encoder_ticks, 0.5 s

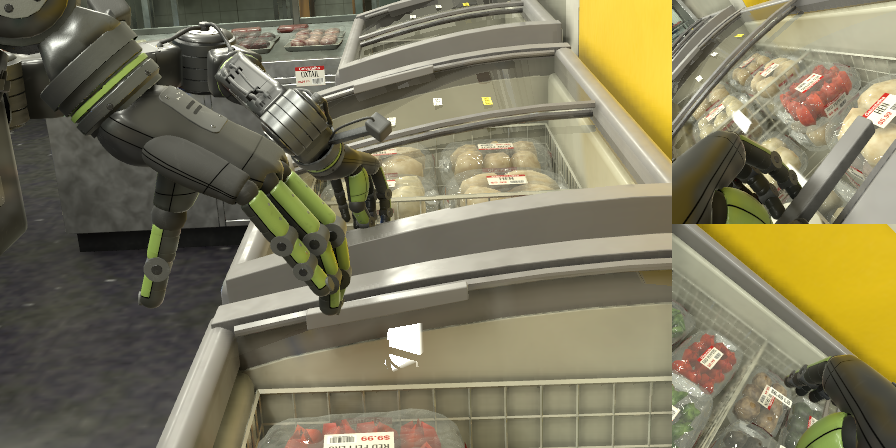R joints 96 75 -61 99 -98 90 -157, 469 -413 512, 0 0 -100, 100 0 0, 96, tips 15 -12 123, 21 106 124, 4 106 125, -13 107 122, -28 104 102. L joints 88 44 -97 105 48 -107 132, 521 280 297, 19 6 -98, -32 -94 -12, 10, tips 19 -30 124, 27 -58 125, 4 -52 122, -12 -54 122, -28 -56 109. Torso joints 352. Camera 587 -985 758, -9 94 -34, 100 7 -7
3135,2896,1352,3177,930,3067,258,96,15,-12,123,21,106,124,4,106,125,-13,107,122,-28,104,102,3046,2544,949,3244,2597,835,3554,10,19,-30,124,27,-58,125,4,-52,122,-12,-54,122,-28,-56,109,352

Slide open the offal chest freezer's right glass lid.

3136,2893,1351,3177,928,3068,259,96,15,-12,123,21,106,124,4,106,125,-13,107,122,-28,104,102,3061,2684,927,3235,2559,944,3447,0,19,-67,107,19,-35,114,4,-49,122,-12,-53,122,-28,-55,109,351
